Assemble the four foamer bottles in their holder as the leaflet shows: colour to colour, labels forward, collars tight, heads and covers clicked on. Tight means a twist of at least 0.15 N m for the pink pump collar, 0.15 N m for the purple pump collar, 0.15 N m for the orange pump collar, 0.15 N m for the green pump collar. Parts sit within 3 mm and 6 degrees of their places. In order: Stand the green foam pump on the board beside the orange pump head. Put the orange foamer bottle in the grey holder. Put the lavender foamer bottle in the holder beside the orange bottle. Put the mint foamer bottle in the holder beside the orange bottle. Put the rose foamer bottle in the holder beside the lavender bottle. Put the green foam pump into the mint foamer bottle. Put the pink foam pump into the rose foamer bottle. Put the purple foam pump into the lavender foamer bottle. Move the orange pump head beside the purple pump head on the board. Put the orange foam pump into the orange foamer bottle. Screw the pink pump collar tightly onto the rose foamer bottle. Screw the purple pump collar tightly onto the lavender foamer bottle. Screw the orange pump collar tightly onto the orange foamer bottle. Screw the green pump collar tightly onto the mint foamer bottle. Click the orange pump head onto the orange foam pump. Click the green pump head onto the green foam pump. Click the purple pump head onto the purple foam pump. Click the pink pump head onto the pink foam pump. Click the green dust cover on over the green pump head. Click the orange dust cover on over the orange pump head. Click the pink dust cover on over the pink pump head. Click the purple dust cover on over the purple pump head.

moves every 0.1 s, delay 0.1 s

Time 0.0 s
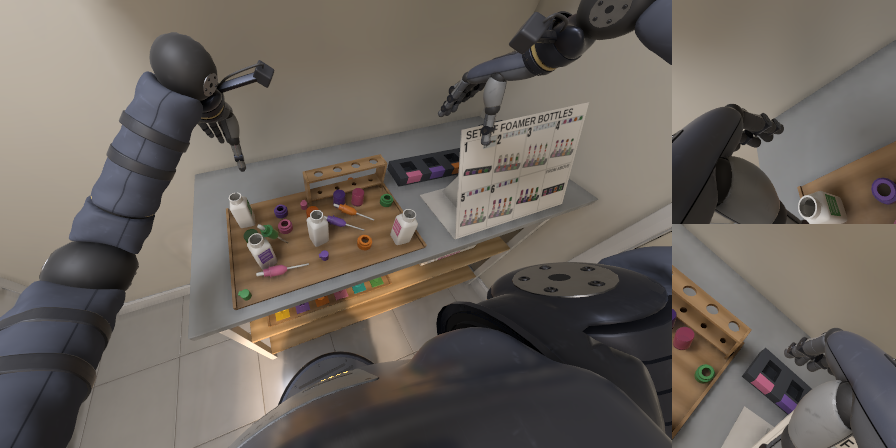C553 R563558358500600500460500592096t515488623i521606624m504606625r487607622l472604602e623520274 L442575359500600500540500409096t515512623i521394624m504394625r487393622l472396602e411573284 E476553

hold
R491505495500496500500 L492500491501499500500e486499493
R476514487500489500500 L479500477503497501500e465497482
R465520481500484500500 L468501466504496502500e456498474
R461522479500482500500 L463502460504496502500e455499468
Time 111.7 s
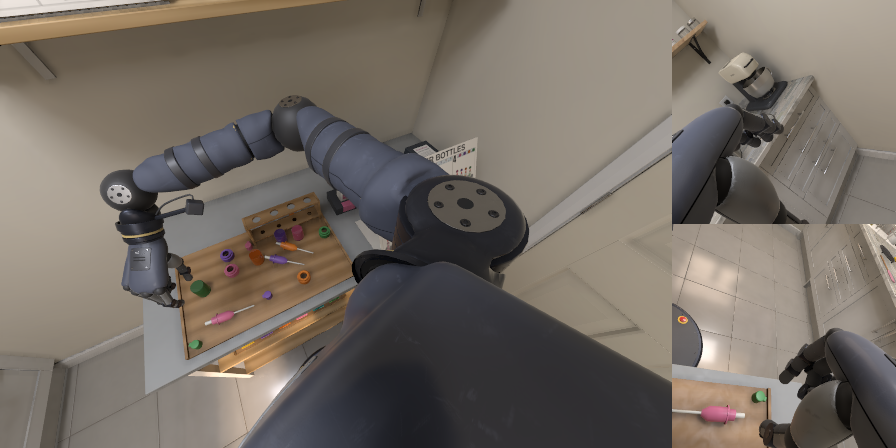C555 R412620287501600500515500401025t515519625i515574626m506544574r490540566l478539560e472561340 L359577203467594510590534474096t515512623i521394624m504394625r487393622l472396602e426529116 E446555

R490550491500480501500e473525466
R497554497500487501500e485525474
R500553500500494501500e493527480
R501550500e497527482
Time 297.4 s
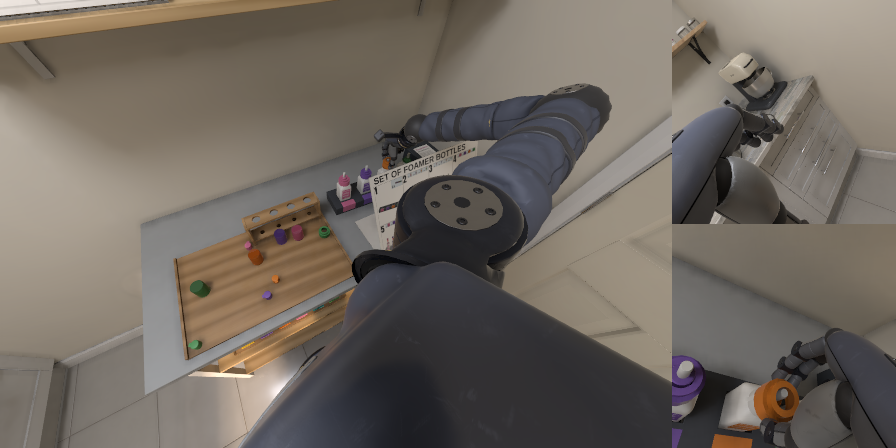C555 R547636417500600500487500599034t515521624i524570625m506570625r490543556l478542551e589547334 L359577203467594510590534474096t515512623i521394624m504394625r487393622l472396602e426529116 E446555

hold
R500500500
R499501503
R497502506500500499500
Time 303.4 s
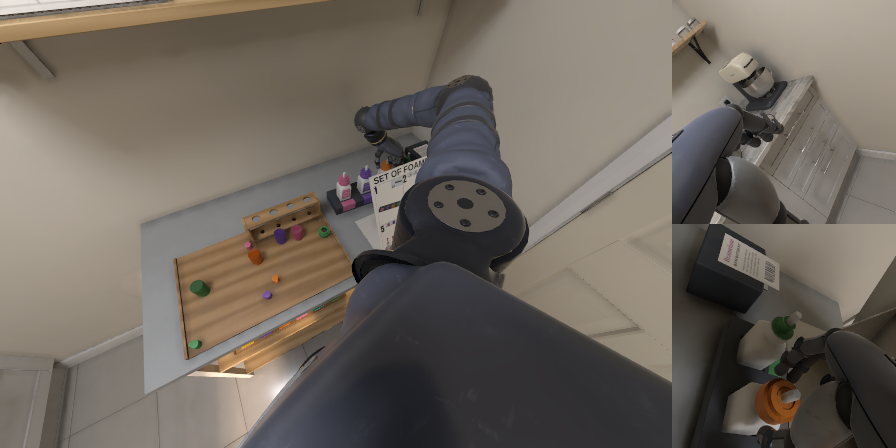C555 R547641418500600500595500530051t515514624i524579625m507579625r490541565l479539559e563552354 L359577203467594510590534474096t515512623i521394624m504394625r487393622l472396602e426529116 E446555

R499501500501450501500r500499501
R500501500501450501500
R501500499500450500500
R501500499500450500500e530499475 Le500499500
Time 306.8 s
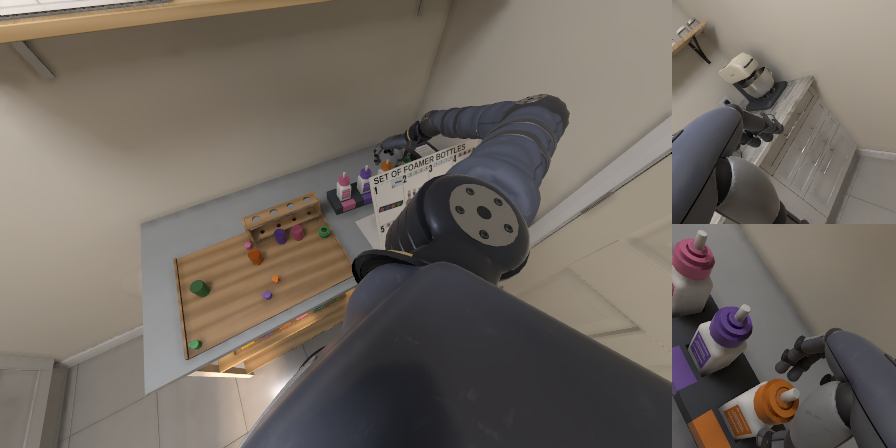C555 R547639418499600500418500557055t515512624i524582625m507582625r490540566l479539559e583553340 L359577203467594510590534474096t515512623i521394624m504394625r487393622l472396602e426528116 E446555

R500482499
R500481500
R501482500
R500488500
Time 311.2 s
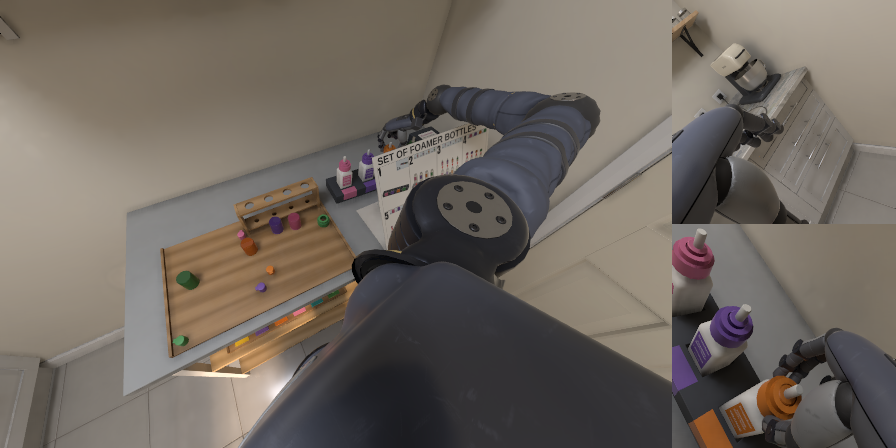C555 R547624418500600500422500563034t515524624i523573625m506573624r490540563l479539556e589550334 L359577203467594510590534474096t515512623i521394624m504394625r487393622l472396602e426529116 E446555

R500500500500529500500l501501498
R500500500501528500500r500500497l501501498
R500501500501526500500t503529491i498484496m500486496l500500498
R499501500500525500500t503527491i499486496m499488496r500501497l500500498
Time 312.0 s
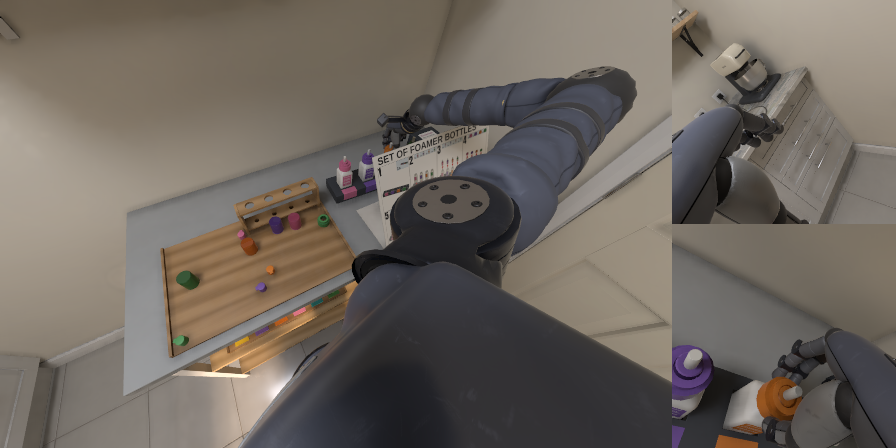C555 R547624418500600499488501599034t514523624i524572625m505572625r490541557l478541552e590541333 L359577203467594510590534474096t515512623i521394624m504394625r487393622l472396602e426529116 E446555

R500500501500544500500t503520495i498489498r500501499
R500500501500549500500r500502499
R499501501500552499500t503522494
R500501501499554499500
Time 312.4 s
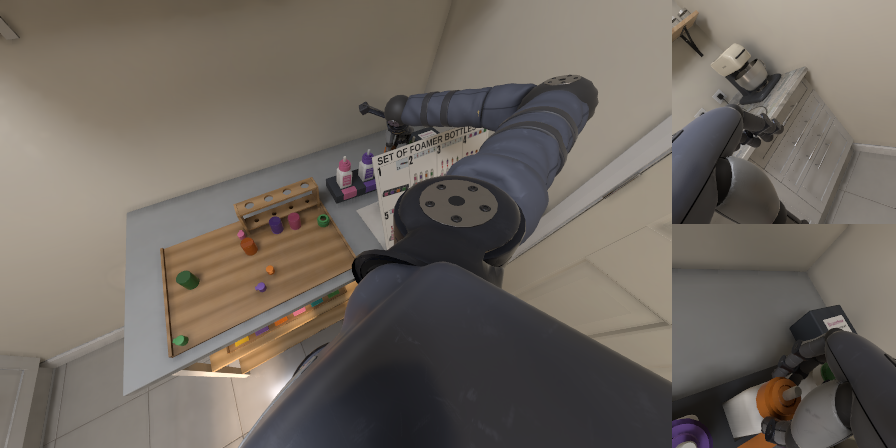C555 R547624418500600501561499579034t515523624i524572625m506572625r490543556l478541551e582547341 L359577203467594510590534474096t515512623i521394624m504394625r487393622l472396602e426529116 E446555

R500501500499554500500
R500501500499553500500
R500501500499553500500
R500501499499554500500e457508523
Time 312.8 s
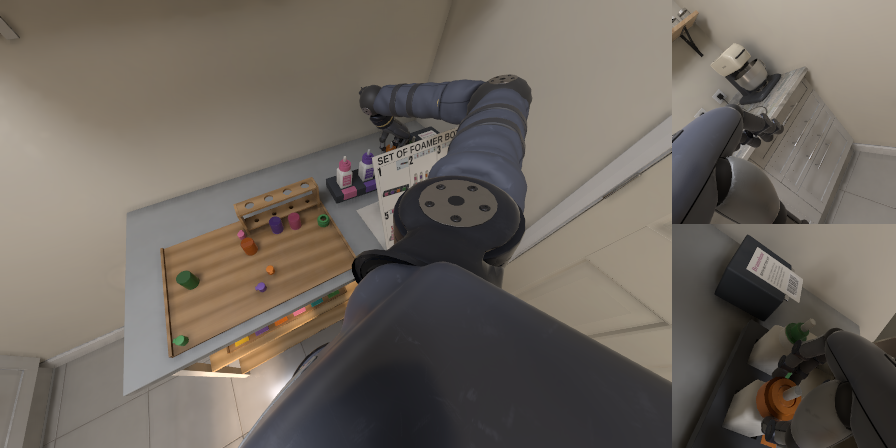C555 R547624419500600501599500511034t515523624i524572625m506572625r490543556l478541551e566551353 L359577203467594510590534474096t515512623i521394624m504394625r487393622l472396602e426529116 E446555

R499501499499552500500
R499500501499550500500
R499500500499541500500t503523493i498488497
R499500499499522500500
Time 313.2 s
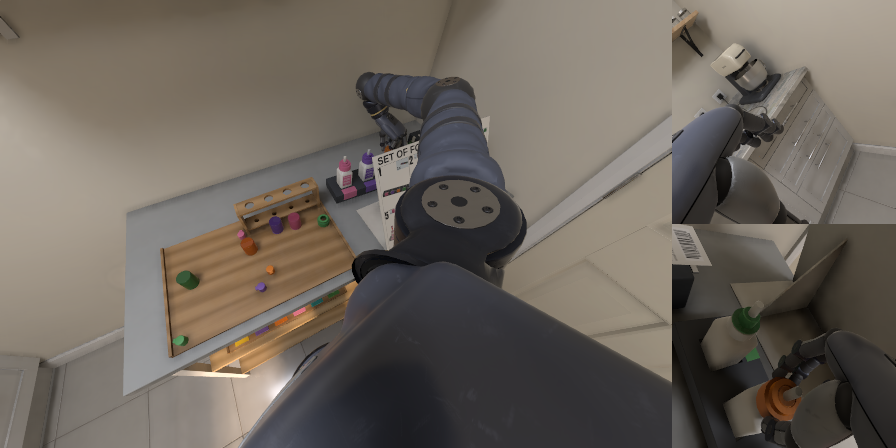C555 R547624418501600501585500447034t515523624i524572625m506572625r490543556l478541551e552554358 L359577203467594510590534474096t515512623i521394624m504394625r487393622l472396602e426529116 E446555

hold
hold
Rt502524493i498487497m500489497
Rt501515496i499492498m500493498
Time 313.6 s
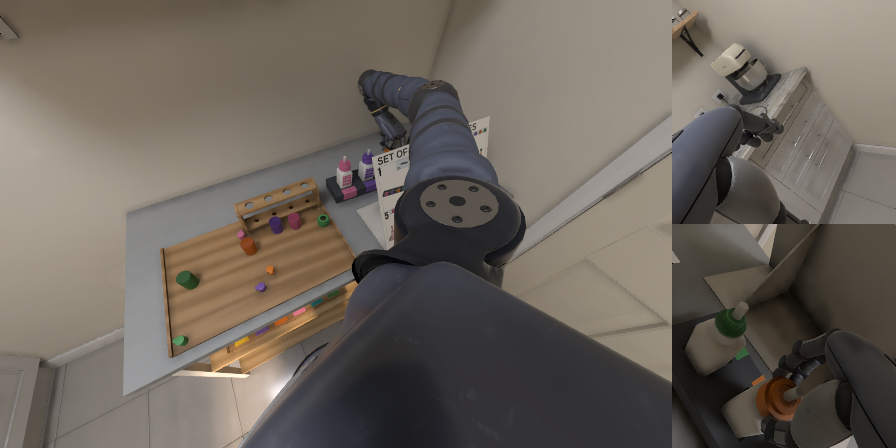C555 R547624418501600500578499438034t515523624i524572625m505572625r490543556l478541551e546556360 L359577203467594510590534474096t515512623i521394624m504394625r487393622l472396602e426529116 E446555

Rt500503500i500499500m500499500
Rt500499500i500501500m500501500
Rt500498500i500503500m500503500
Rt500497500i500504500m500504500
Rt500493500i500506500m500506500r500499501l500499501
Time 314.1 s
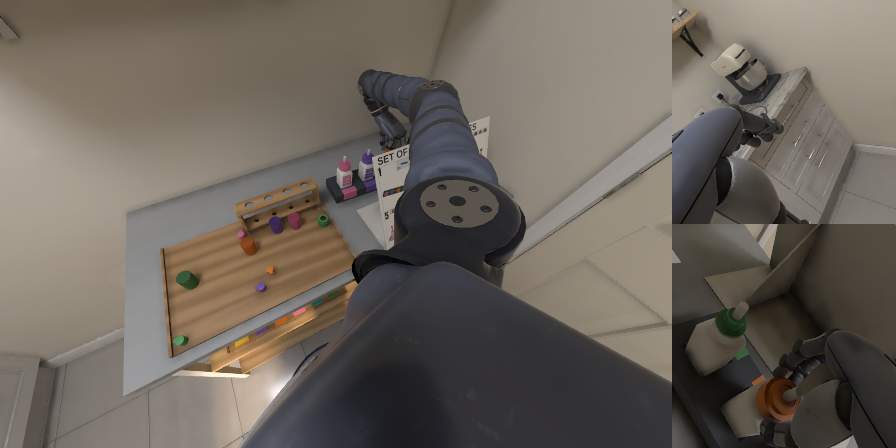C555 R547624418501600500578499438040t515520624i524576625m505575625r490543556l478541551e546556360 L359577203467594510590534474096t515512623i521394624m504394625r487393622l472396602e426529116 E446555

Ri500504500r500499502l500499504
Rm501503500r500498506l500499503
Rr500499504l501499506
Rr500499507
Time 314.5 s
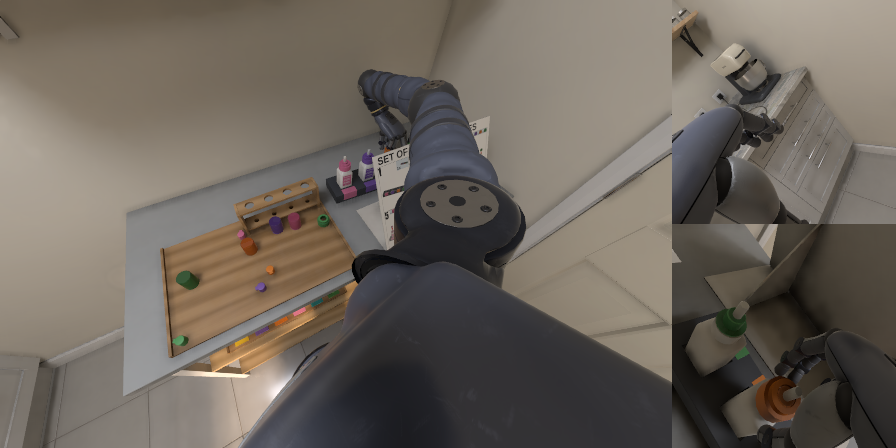C555 R547624418500600500578499438050t515514624i524579625m506579625r490541561l478540555e546556360 L359577203467594510590534474096t515512623i521394624m504394625r487393622l472396602e426529116 E446555

R500500500501493500500r500499505l501499504
R500500500501474500500l500500502
R501500500500458501500l500500501
R501499499499452501500
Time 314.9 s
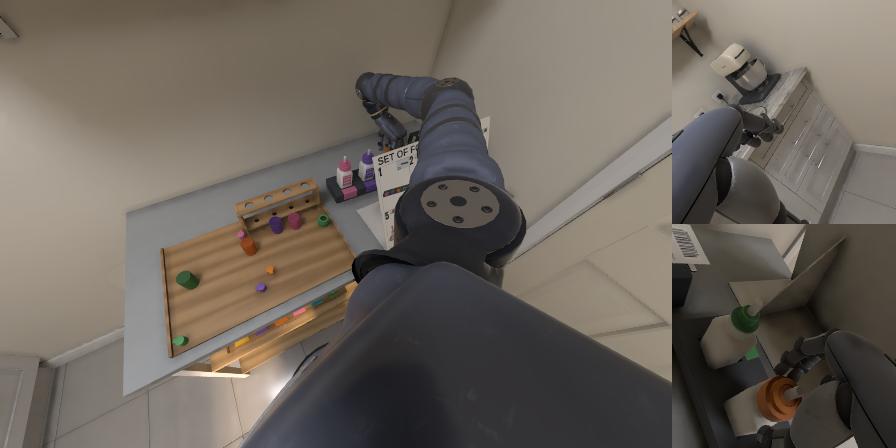C555 R547624418500600500595500469051t515514624i524580625m506580625r490540565l479539559e556553357 L359577203467594510590534474096t515512623i521394624m504394625r487393622l472396602e426529116 E446555

R501499499500450500500
R500500500500450500500
R499500500500450500500
R499500500500450501500
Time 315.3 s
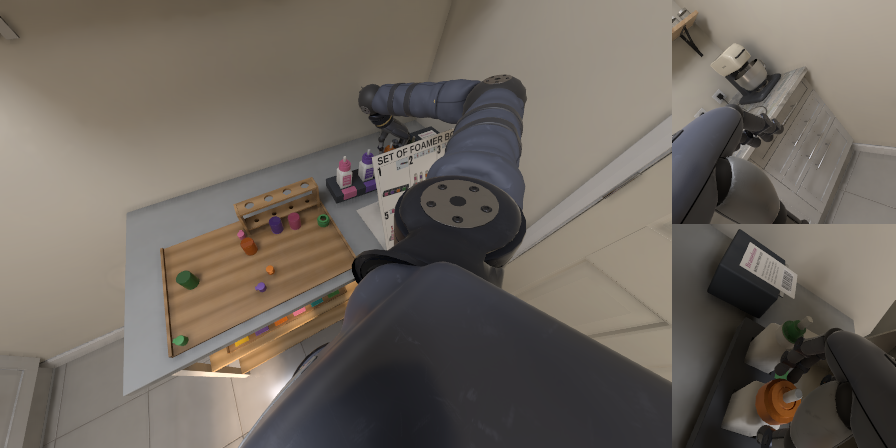C555 R547624418500600500590500544051t515514624i524580625m506580625r490540565l479539559e573549348 L359577203467594510590534474096t515512623i521394624m504394625r487393622l472396602e426529116 E446555

R500500499500450501500e536492474
R500500499500450501500
R500500500500451501500
R500500500500452501500e522495478
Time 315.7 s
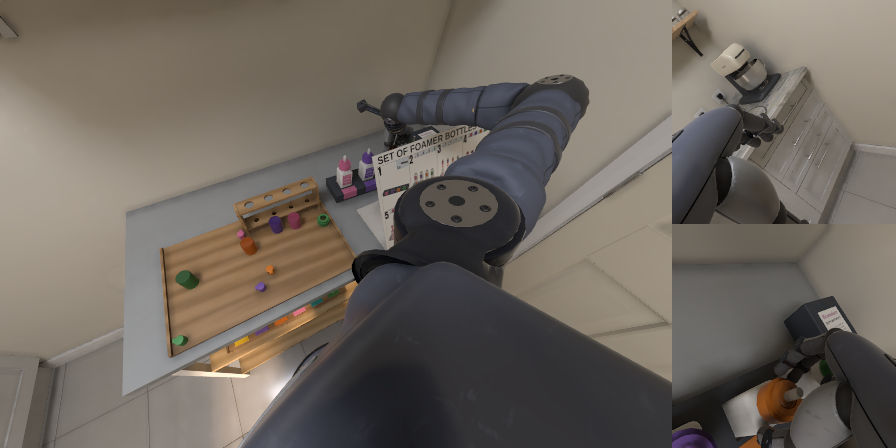C555 R546623418500600499535500594051t515514624i524580625m506580625r490540565l479539559e586545337 L359577203467594510590534474096t515512623i521394624m504394625r487393622l472396602e426529116 E446555

R500500500500454501500
R501500500500463501500e506488492
R502500501500472501500e500484498
R500500501500476501500
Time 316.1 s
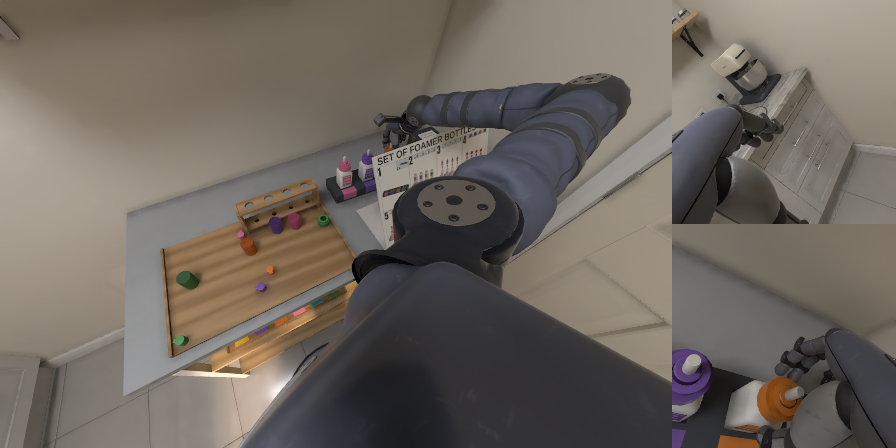C555 R546624418501600499482501598051t515514624i524580625m506580625r490540565l479539559e590543333 L359577203467594510590534474096t515512623i521394624m504394625r487393622l472396602e426529116 E446555

R500499501501476500500
R501499501501476500500
R501500501500475500500
R500500500500474500500
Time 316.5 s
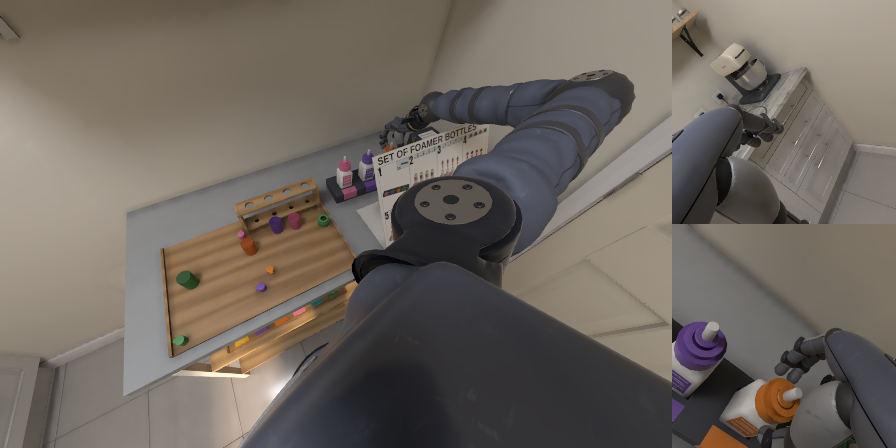C555 R547624418501600500448501586051t515514624i524580625m506580625r490540565l479539559e590542333 L359577203467594510590534474096t515512623i521394624m504394625r487393622l472396602e426529116 E446555

R499500500500476501500
R499500500500485501500
hold
hold
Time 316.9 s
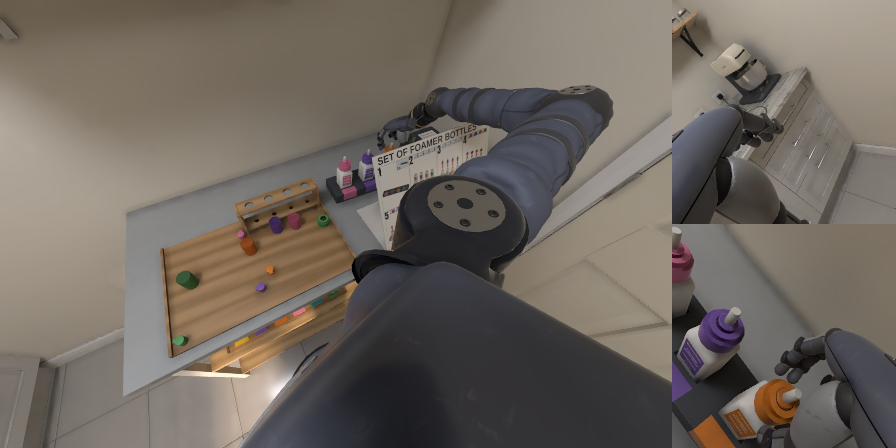C555 R546624418500600500427500568051t515514624i524580625m506580625r490540565l479539559e589547334 L359577203467594510590534474096t515512623i521394624m504394625r487393622l472396602e426529116 E446555

hold
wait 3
R501500500
R501500500
hold
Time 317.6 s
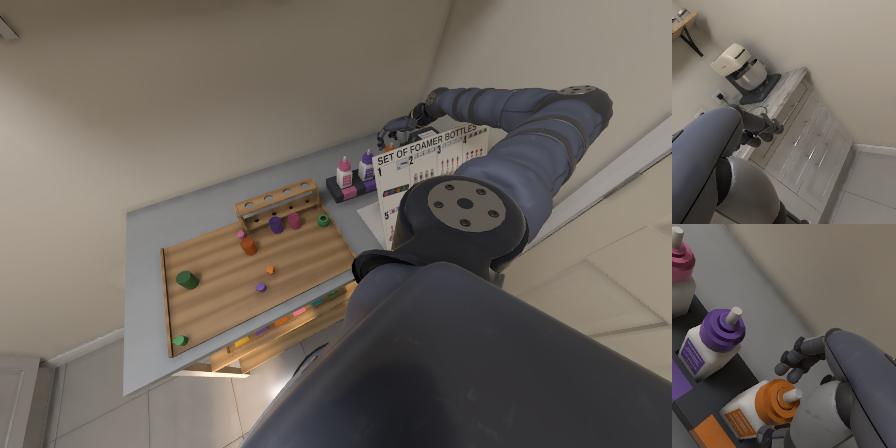C555 R547624418500600500427500568051t515514624i524580625m506580625r490540565l479539559e589547334 L359577203467594510590534474096t515512623i521394624m504394625r487393622l472396602e426529116 E446555

hold
Rt500504500i500496500m500496500
Rt500511500i500489500m500489500
Rt500508499i500496499m500497499
Rt500501500i500498500m500498500
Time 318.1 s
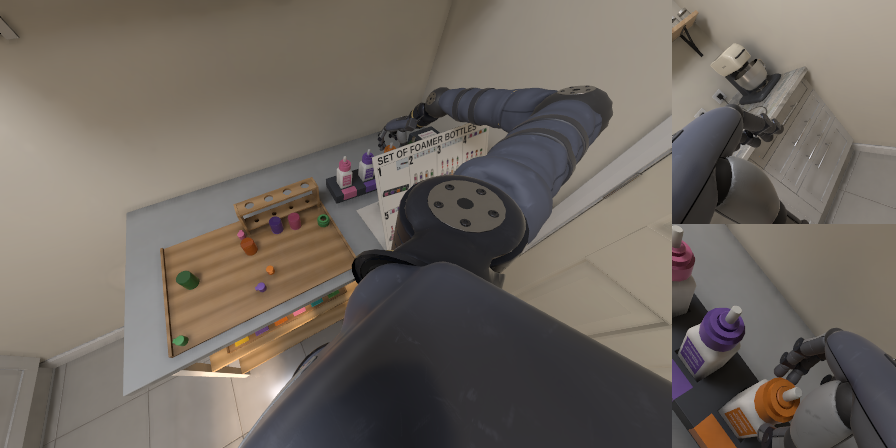C555 R547624418500600500427500568038t515520624i524573626m506573625r490540565l479539559e589547334 L359577203467594510590534474096t515512623i521394624m504394625r487393622l472396602e426529116 E446555

Rt500503499i499497499m500498499
Rt501516497i499489498m500490498r500500498l500500498
Rt502528492i498484497m499486496r500500497
Rt503532490i498483496m499485495l501500497
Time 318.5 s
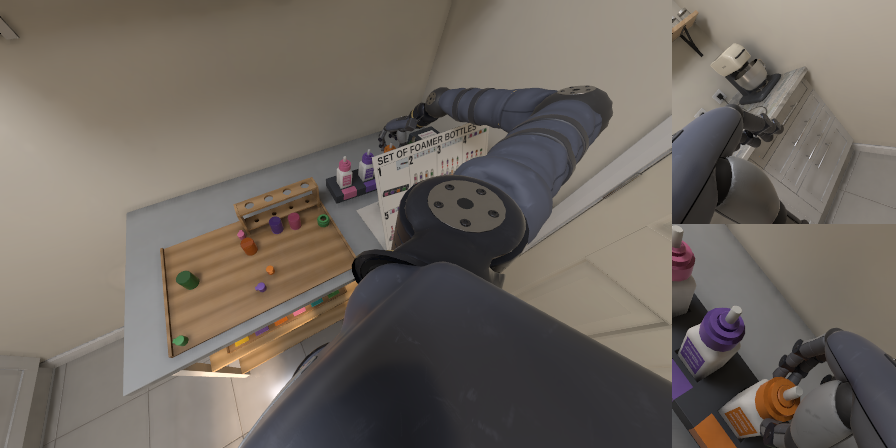C555 R547624418500600500427500568035t515521624i524571625m506571624r490540564l479539558e589547334 L359577203467594510590534474096t515512623i521394624m504394625r487393622l472396602e426529116 E446555

R500500500500502500500r500500497
R500500500500511499500i498483496r500500497l501501498
R500500500500520499500l500500498
R500500499500524500500t503529491i499484496m500487496r500500497l500500498
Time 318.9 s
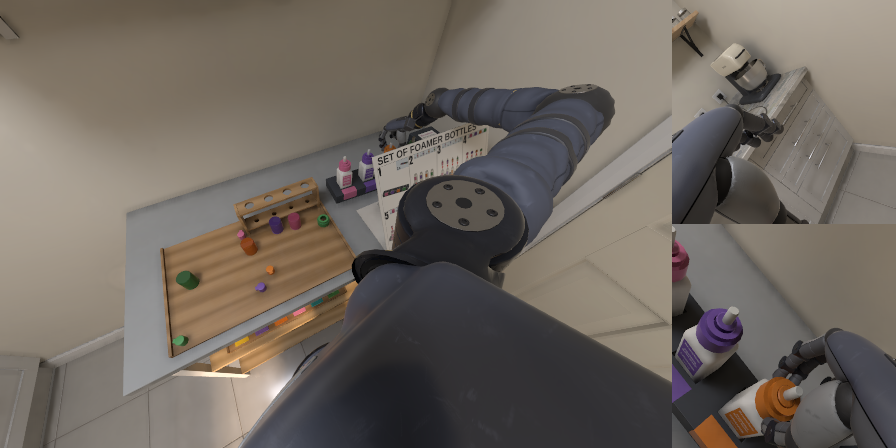C555 R547624418501600500435501576033t515522624i523571625m506570624r491540561l479540555e590544333 L359577203467594510590534474096t515512623i521394624m504394625r487393622l472396602e426529116 E446555

R500501499500525500500t503526492i499486496m500489496l500500498
R500501500500525500500t503524493i499487497m500489497r499501497l500501498e498489501
R499500500500524500500t503522494i498488497m500490497l500501498
R499500500500524500500m500491497l500501498e501506500
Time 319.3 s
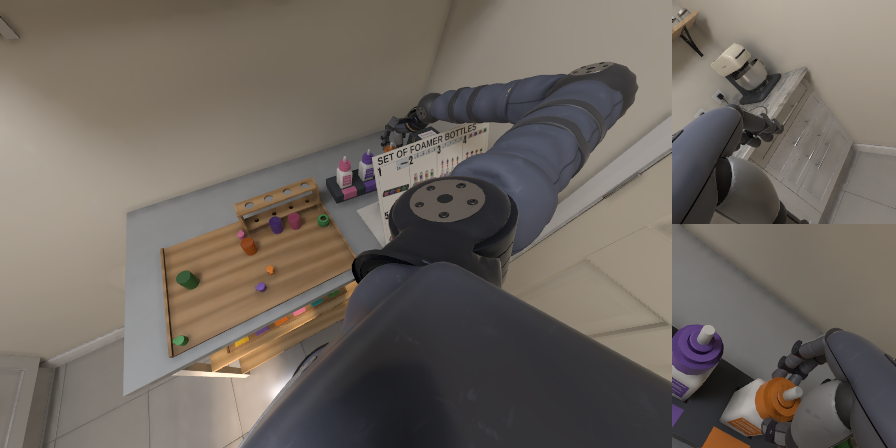C555 R547624418501600500463501593034t514522624i524571625m506570624r490540558l479540553e589540333 L359577203467594510590534474096t515512623i521394624m504394625r487393622l472396602e426529116 E446555

R500501500500527500500t503521495i499489498r500501499e502515500
R500501501500536500500m500491498l500501499
R500501501500544500500r500502499
R499501501500547499500
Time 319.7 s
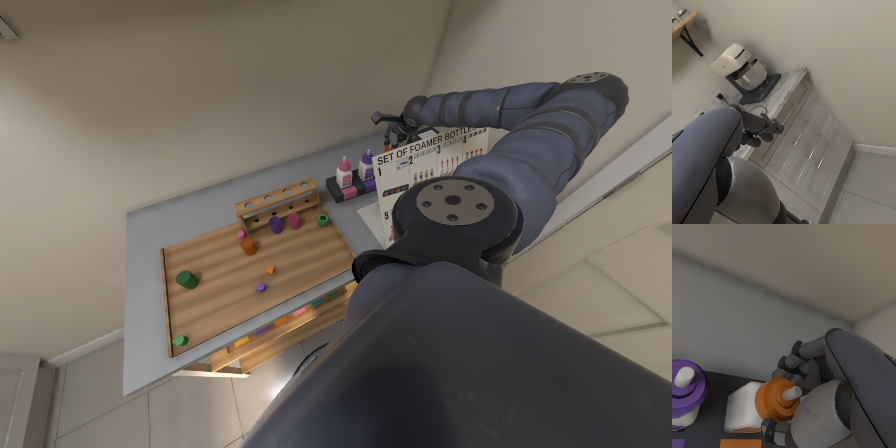C555 R547624418500600500514500599034t515522624i524571626m506571625r490542557l478541551e587544336 L359577203467594510590534474096t515512623i521394624m504394625r487393622l472396602e426529116 E446555

R499501501500548499500t503520495
R499501500500549500500t503519495i498490497m499492497
R500501500499549500500
R500501500499549500500
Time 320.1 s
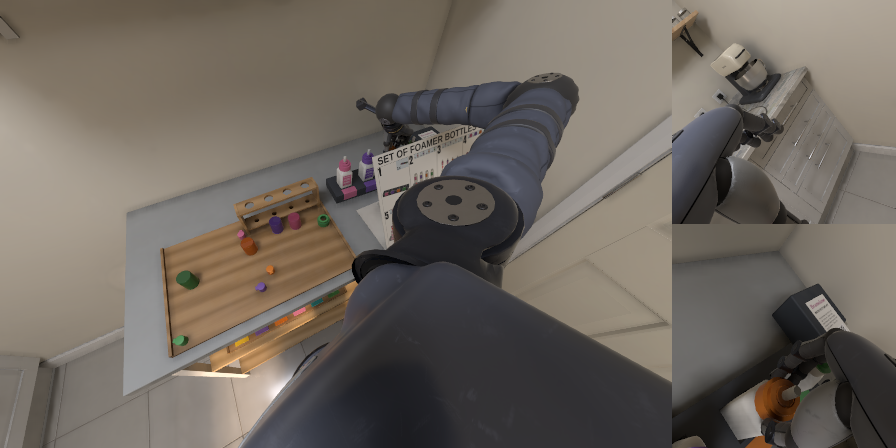C555 R547624418500600501576500565034t515522624i524571625m506570625r490543556l478542551e576548346 L359577203467594510590534474096t515512623i521394624m504394625r487393622l472396602e426529116 E446555

R499501500499548499500t503522494i499489497m500491497
R499501500499548499500t503526493i499487497m500489497
R499501499499549500500t503528492i499486497e460507520
R500501499500549500500
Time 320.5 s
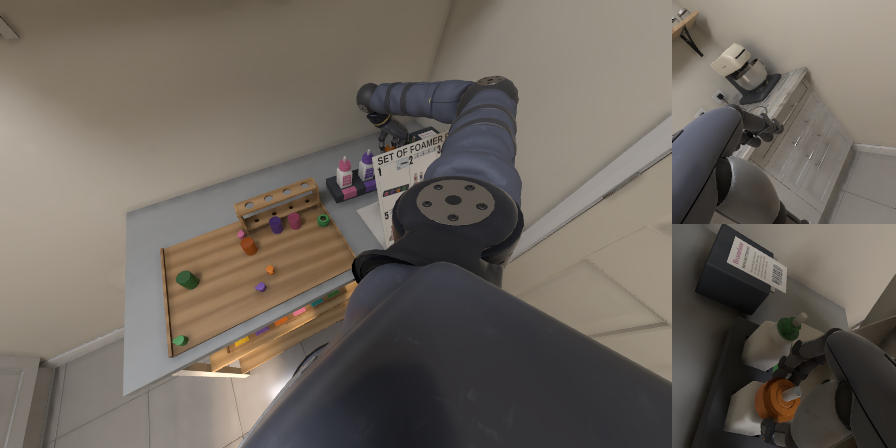C555 R547624418501600500600499497034t515522624i524571625m506570625r490543556l478542551e560553355 L359577203467594510590534474096t515512623i521394624m504394625r487393622l472396602e426529116 E446555

R499500501500544500500t504527492m500488496
R499501500499526501500t504525493m500488496
Rt504523494i498487497m500489497
R500500500500501500500t503522494i498488497m500490497
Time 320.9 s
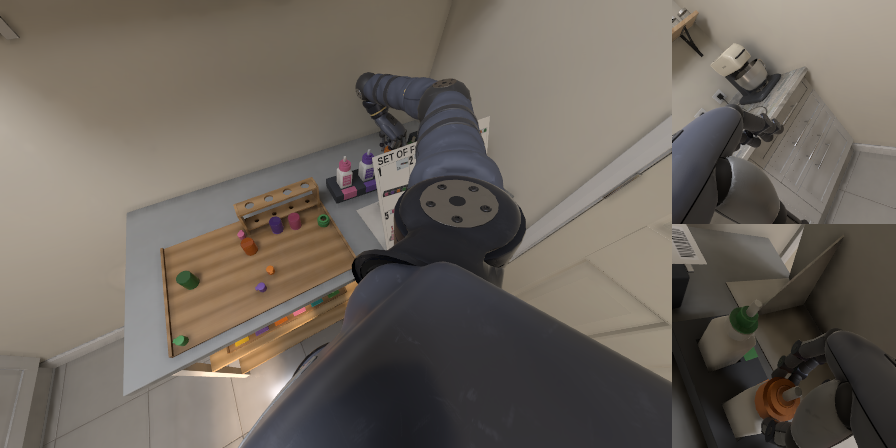C555 R547624418501600500586499449034t515522624i524571625m506570625r490543556l478542551e550555359 L359577203467594510590534474096t515512623i521394624m504394625r487393622l472396602e427529116 E446555

Rt503521494
Rt503520495i498489497m499491497
hold
Rt502519496m500492498
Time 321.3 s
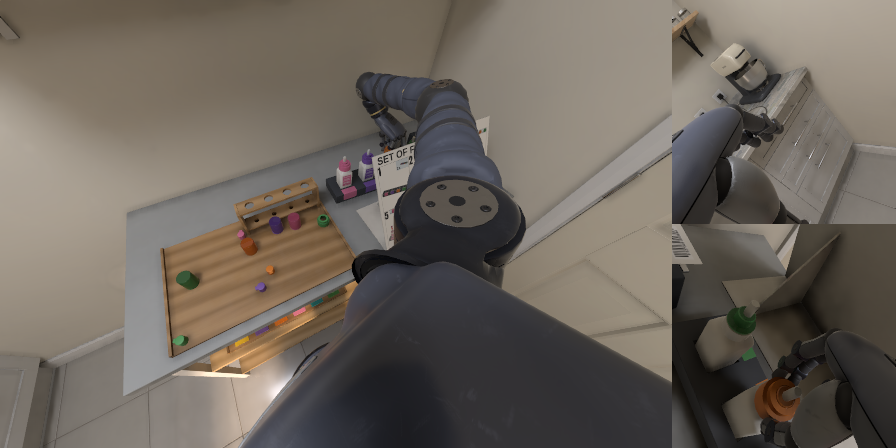C555 R547624418501600500586499449034t515522624i524571625m506570625r490543556l478542551e549555359 L359577203467594510590534474096t515512623i521394624m504394625r487393622l472396602e426529116 E446555

Rt501509498i500495499m500496499
Rt499500500i501500500m501500500
Rt500499500i500502500m500502500
Rt500498500i500503500m500503500
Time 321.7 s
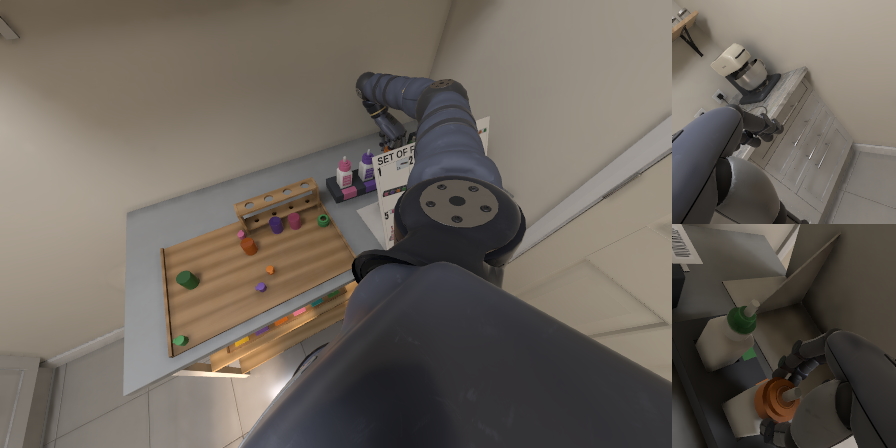C555 R547624418501600500586499449037t515520624i524572625m506571625r490543556l478542551e549555359 L359577203467594510590534474096t515512623i521394624m504394625r487393622l472396602e426529116 E446555

Rt500497500i500504500m500504500
Rt500493500i500506500m500507500r500499502l500499502
Rt500495500r500499504l501498503
Rl501498505
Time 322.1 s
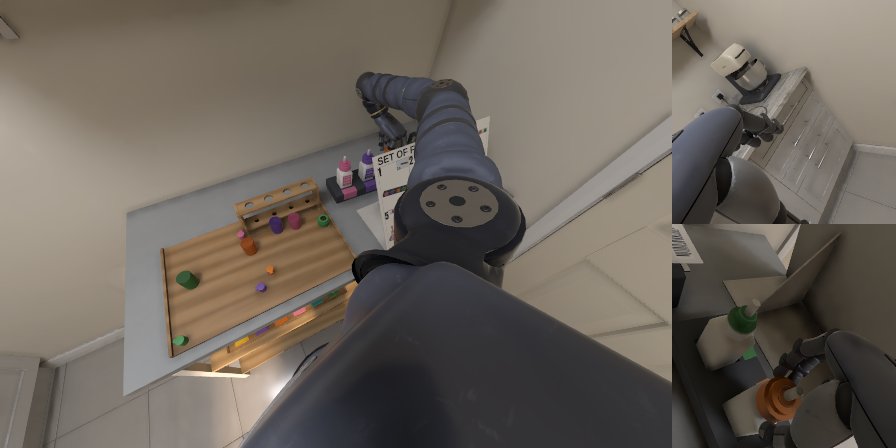C555 R547624418501600500586499449044t515517624i524576625m506576625r490543556l478542551e549555359 L359577203467594510590534474096t515512623i521394624m504394625r487393622l472396602e426529116 E446555

Rr500499506l500499504
hold
R500500500500488500500r500499505l500500502
R501500500500468500500r500500502
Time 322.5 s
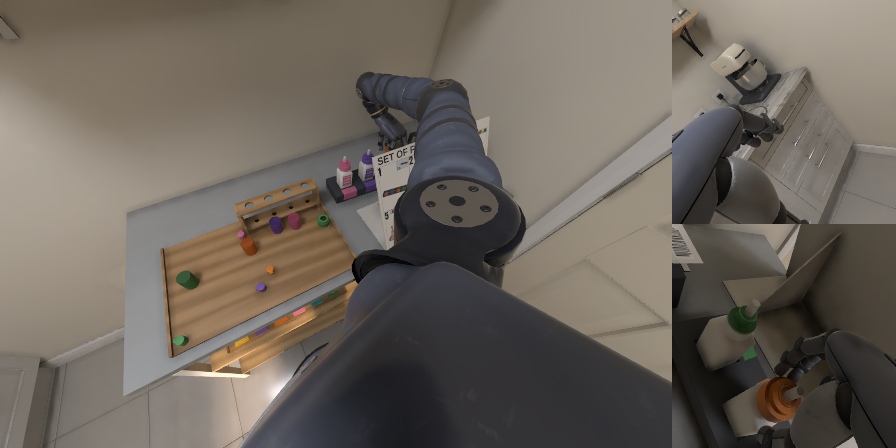C555 R547624418501600500587499451051t515514624i524579625m506579625r490541563l478540557e551555358 L359577203467594510590534474096t515512623i521394624m504394625r487393622l472396602e426529116 E446555

R501500499500456501500t500501500r500500502l501500502
R500500499500454501500
R500500499500454500500
R500500500500453500500l500500501
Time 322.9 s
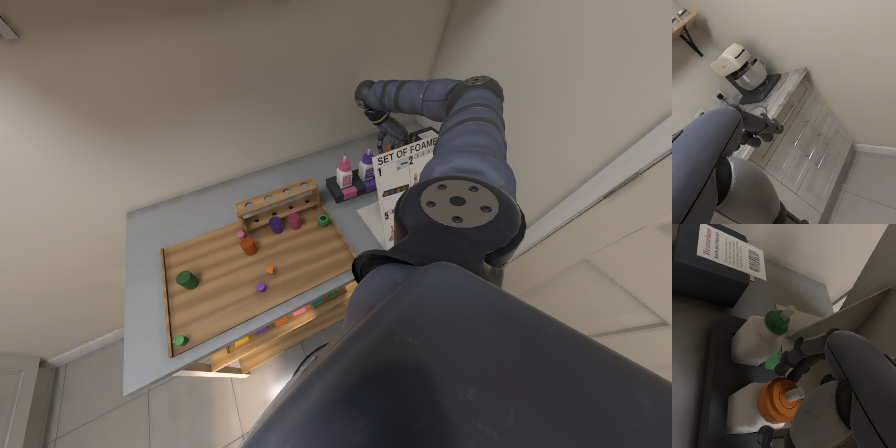C555 R547624419500600500599500513050t515514624i524579625m506579625r490541566l479539559e567551352 L359577203467594510590534474096t515512623i521394624m504394625r487393622l472396602e426529116 E446555

R500500500500453501500
R500500500500454501500e534492476
R500499500500454501500
R500500499500453500500e529494475
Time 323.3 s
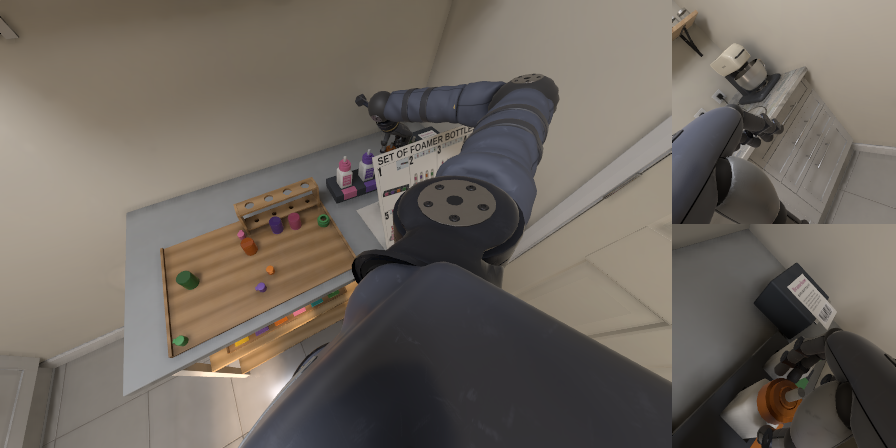C555 R547624418500600500566500575050t515514624i524579625m506579625r490541566l478539559e582546341 L359577203467594510590534474096t515512623i521394624m504394625r487393622l472396602e426529116 E446555

R500500500500454500500
R500500500500455501500
R501500500500460501500
R501499501500468501500
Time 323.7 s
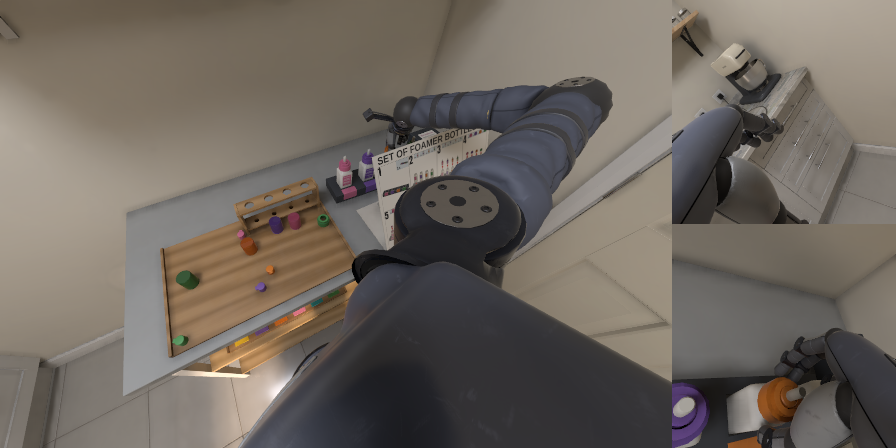C555 R547624418501600499502501600050t515514624i524579625m506579625r490541566l478539559e590544333 L359577203467594510590534474096t515512623i521394624m504394625r487393622l472396602e426529116 E446555

R501499502500473501500
R501500501500474501500
R501500501500475500500
R501500501500475500500
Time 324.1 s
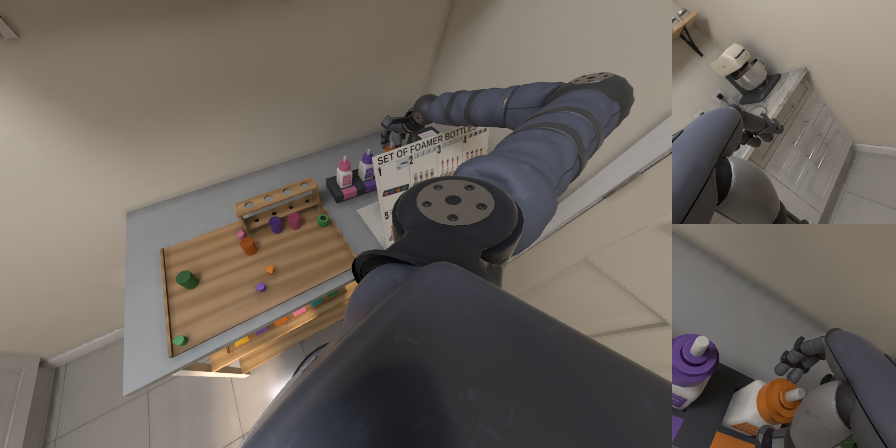C555 R547624418501600499461501592050t515514624i524579625m506579625r490541566l478539559e590543332 L359577203467594510590534474096t515512623i521394624m504394625r487393622l472396602e426529116 E446555

R500500501500474500500
R499500500500477500500
R499499500500487501500
hold
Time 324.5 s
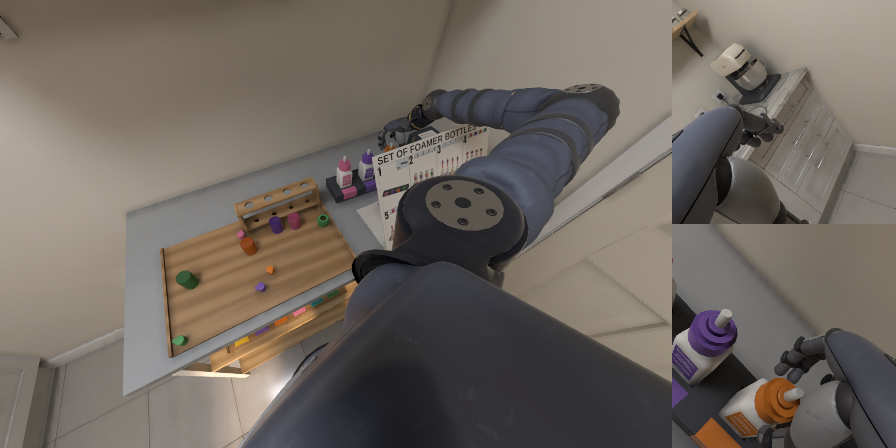C555 R547624418501600500432501574050t515514624i524579625m506579625r490541566l478539559e590548333 L359577203467594510590534474096t515512623i521394624m504394625r487393622l472396602e426529116 E446555

hold
Rt500502500i500498500m500499500
Rt500510500i500490500m500490500
Rt500505500i499498500m500498500
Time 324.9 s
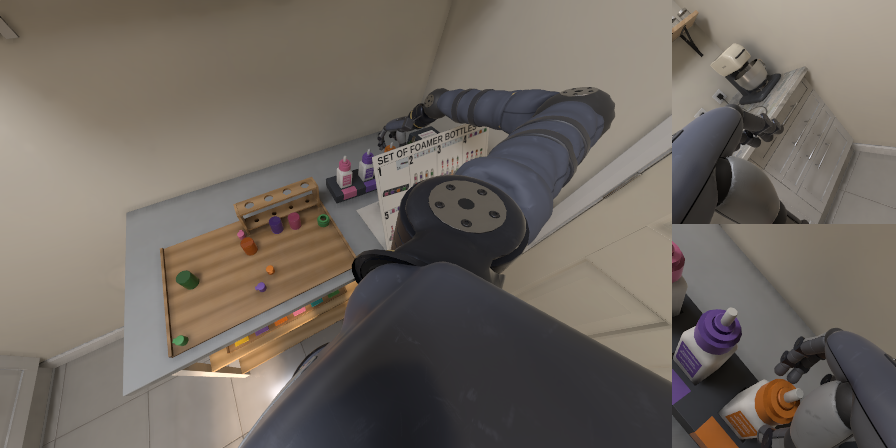C555 R547624418500600500431500573049t515515624i524579625m506579625r490541566l478539559e590548333 L359577203467594510590534474096t515512623i521394624m504394625r487393622l472396602e426529116 E446555

Rt500501500i500499500m500499500
Rt500499500i500495500m500500501
Rt501512498i500492499m500493499r500500499l501500499
Rt502525494i499487498m500487497r500500497l501500497
